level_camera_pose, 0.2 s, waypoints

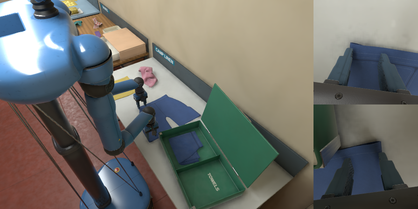R -81 1078 799, 0 100 0, -88 0 -48, 45. L -160 1078 1087, 0 100 0, 85 0 52, 45. Base. Camera 1111, -3 70 71, 100 4 0
R480770450500600500412500452045 L460769522500600500585500552045 B500500500

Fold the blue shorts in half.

L460770522
